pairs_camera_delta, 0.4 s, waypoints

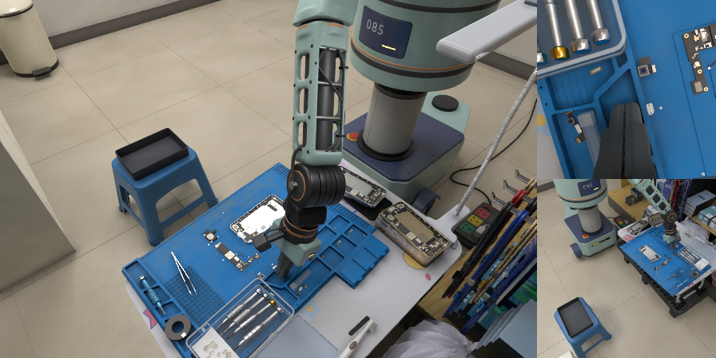R 21 199 734, -25 82 52, -64 -54 55, 0. Camera 1083, -1 -70 -71

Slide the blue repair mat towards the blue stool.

position x=-26 y=-23 z=+22 rotation rx=+0.3 ry=+0.0 rz=+0.3
